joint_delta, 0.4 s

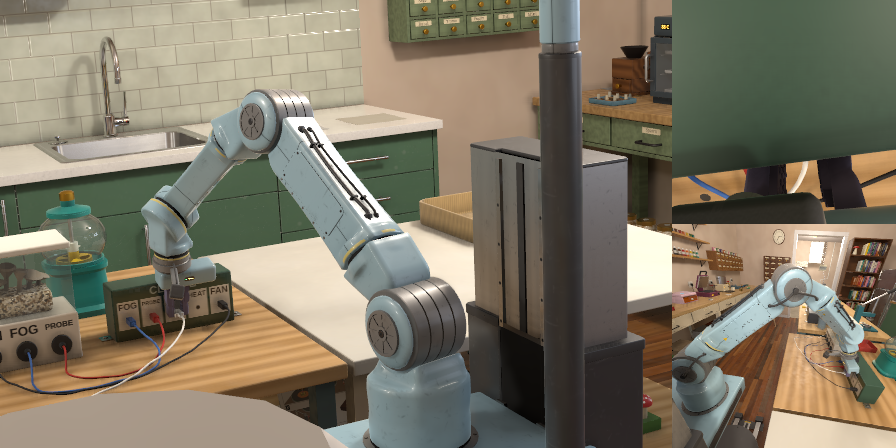R joints 78 44 11 86 -31 46 20, 243 -593 50, -1 -22 -97, -100 0 1, 15. Torso joints 458. Camera 774 1333 653, -40 -89 -23, -90 42 -6

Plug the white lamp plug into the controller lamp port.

R499497499507501491504485
